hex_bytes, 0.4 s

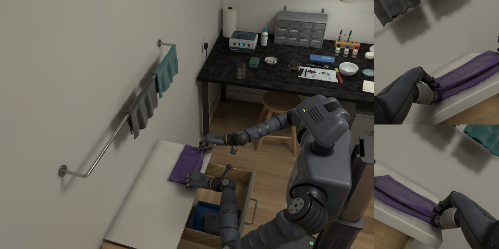R 5 1304 1214, -60 80 2, -77 -59 25, 0, tips 16 40 125, 22 53 126, 4 49 126, -13 47 122, -27 49 109. L -60 1303 1012, -50 80 34, 77 59 -26, 0, tips 15 -40 125, 22 -52 126, 5 -51 126, -13 -46 122, -28 -49 110. Base. Camera 1458, -4 68 74, 100 6 0

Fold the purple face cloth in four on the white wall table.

6E07EA7C5800800800FFF80080080080080080080080080080080080080080080093081281F800800800FFF800800800800800800800800800800800800800800800800800800
